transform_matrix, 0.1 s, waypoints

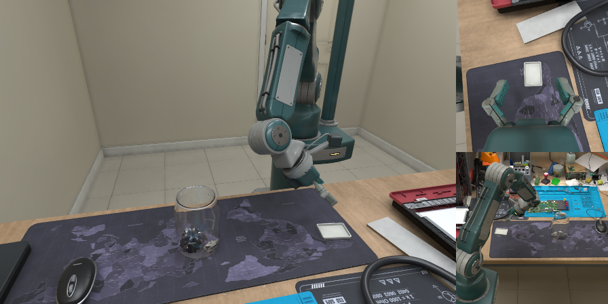R 472 -104 871, 7 71 -70, 100 -9 1, 70. Camera 964 -401 1232, -89 12 -44, 14 99 0
matrix: 0.052 0.996 0.072 0.472 0.698 -0.088 0.711 -0.104 0.714 0.013 -0.700 0.871; gripper: 0.070

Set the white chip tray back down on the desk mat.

matrix: 0.051 0.996 0.071 0.471 0.698 -0.086 0.711 -0.106 0.714 0.013 -0.700 0.875
